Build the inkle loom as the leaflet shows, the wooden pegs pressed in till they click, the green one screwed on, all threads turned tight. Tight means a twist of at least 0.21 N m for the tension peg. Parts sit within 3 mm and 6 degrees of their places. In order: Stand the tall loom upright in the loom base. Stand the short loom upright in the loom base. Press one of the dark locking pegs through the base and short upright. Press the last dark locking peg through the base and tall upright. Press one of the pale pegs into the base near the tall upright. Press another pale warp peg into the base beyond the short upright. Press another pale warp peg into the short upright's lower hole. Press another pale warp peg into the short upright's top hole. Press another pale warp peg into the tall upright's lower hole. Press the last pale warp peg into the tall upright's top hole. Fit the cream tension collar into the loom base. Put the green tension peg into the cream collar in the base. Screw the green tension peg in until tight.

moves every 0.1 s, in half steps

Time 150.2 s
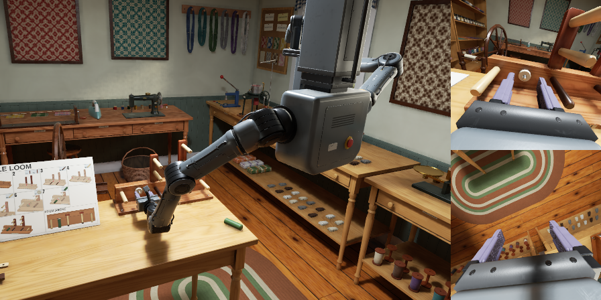C519 R631603709487599507475490596094e689527648 L415686621455501589589499545048e470623528

L501500503500500500496e494490519
L517492491497498498500e477470496
L540480474492496493500
L556476465489496491500
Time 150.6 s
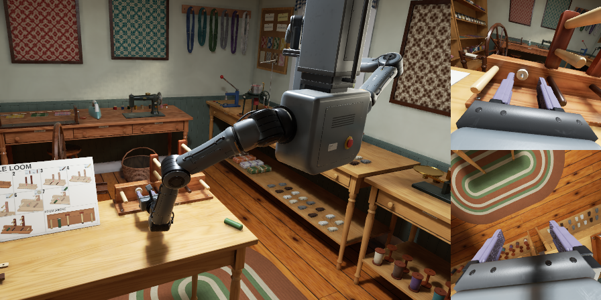C519 R631603709487599507475490596094e689527648 L419684619453504588588498547044e465616527

L577490470485494487500
L594502475480492482500
L602508477479492481500e485462469
L603508475478492483500e491472479
